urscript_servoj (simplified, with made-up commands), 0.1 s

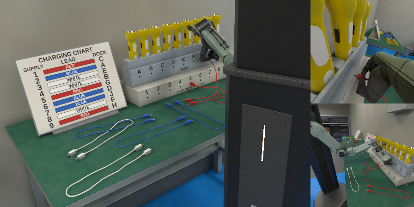R joints -64 32 81 -32 -82 82, 480 598 117, 10 41 -91, 97 -25 0, 0, tips 22 42 129, 25 68 131, 8 54 76, -14 52 67. Torso joints 632. Base. Camera -892 -285 599, 67 62 -40, 66 -75 -7
servoj([-1.1166, 0.5587, 1.4053, -0.5516, -1.4362, 1.4386])
rq_move(255)
set_thumb([0.022, 0.042, 0.129])
set_index([0.025, 0.068, 0.131])
set_middle([0.008, 0.054, 0.076])
set_ring([-0.014, 0.052, 0.067])
set_torso([0.632])
set_base([0.000, 0.000, 0.0000])

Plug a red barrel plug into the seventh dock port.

servoj([-1.1178, 0.5615, 1.3997, -0.5519, -1.4353, 1.4396])
set_thumb([0.026, 0.062, 0.118])
set_index([0.028, 0.048, 0.118])
set_base([0.000, 0.000, 0.0002])
